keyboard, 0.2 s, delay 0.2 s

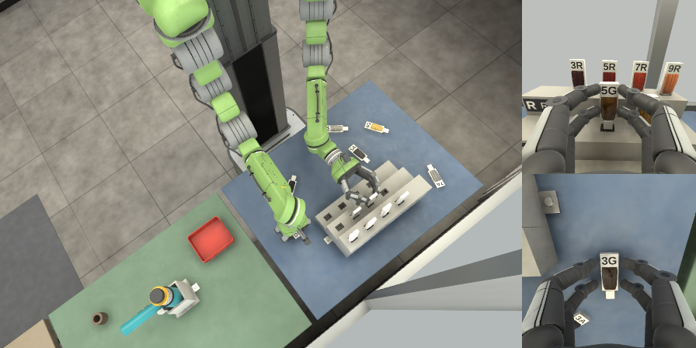R -47 1236 257, 0 100 0, -82 0 -58, 34, tips 18 -25 146, 18 25 146, -18 25 146, -18 -25 147. L 195 1112 326, 59 0 -80, -80 0 -59, 22, tips 18 19 146, 18 -19 146, -18 -19 146, -18 19 146. Base. Camera 1257, -12 93 35, 99 13 0

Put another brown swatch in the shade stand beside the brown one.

R> f1 x23 thumb 0 2 0 index 0 -2 0 middle 0 -2 0 ring 0 2 0 L> f2 w1 x15
